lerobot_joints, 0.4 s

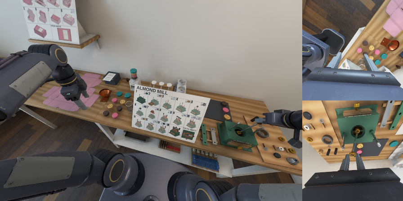R joints -15 4 -53 99 8 44 135, 430 -468 193, 47 -1 -88, 1 100 0, 19. L joints -3 -15 -20 98 -24 90 103, 272 408 281, 0 -1 -100, 87 50 -1, 70. Torso joints 498. Base. Camera 47 19 658, 63 16 -76, 24 -97 0
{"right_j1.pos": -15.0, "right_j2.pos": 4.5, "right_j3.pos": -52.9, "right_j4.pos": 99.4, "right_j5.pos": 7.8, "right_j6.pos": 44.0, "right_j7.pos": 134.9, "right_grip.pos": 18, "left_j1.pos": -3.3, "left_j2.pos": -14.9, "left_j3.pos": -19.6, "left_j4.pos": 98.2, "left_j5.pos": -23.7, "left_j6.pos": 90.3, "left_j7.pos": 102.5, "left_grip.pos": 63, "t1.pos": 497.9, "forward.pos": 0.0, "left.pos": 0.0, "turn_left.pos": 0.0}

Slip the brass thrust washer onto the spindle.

{"right_j1.pos": -19.4, "right_j2.pos": -0.7, "right_j3.pos": -51.0, "right_j4.pos": 103.4, "right_j5.pos": -2.1, "right_j6.pos": 43.0, "right_j7.pos": 144.9, "right_grip.pos": 12, "left_j1.pos": -3.3, "left_j2.pos": -14.9, "left_j3.pos": -19.6, "left_j4.pos": 98.2, "left_j5.pos": -23.7, "left_j6.pos": 90.3, "left_j7.pos": 102.5, "left_grip.pos": 63, "t1.pos": 497.9, "forward.pos": 0.0, "left.pos": 0.0, "turn_left.pos": 0.0}
